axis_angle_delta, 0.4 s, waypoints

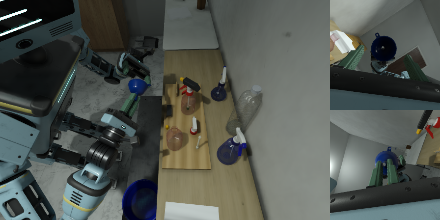R 433 -56 275, 40 89 23, 49 1 -87, 11. L 430 46 271, 24 -94 24, -71 0 71, 92. Base. Camera 571 -426 720, -6 58 -81, 100 3 -5

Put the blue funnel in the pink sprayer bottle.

right position: 0.0 0.0 0.0; rotation: -0.96 0.17 0.21 0.1; gripper: 0.9
left position: 0.3 -1.4 0.1
base: 0.0 0.0 0.0
